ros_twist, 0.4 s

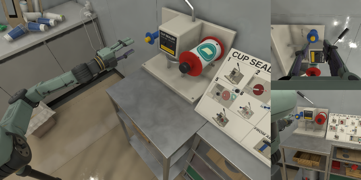R 807 171 1030, 100 4 1, -1 1 100, 46. Base. Camera 509 -387 1446, 30 59 -75, 81 -58 -13

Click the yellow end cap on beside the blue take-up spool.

twist: {linear: {x: -0.026, y: -0.001, z: 0.007}, angular: {x: 0.00, y: 0.00, z: 0.00}}
gripper: {position: 0.046}
cmd_vel: {linear: {x: 0.000, y: 0.000}, angular: {z: 0.000}}
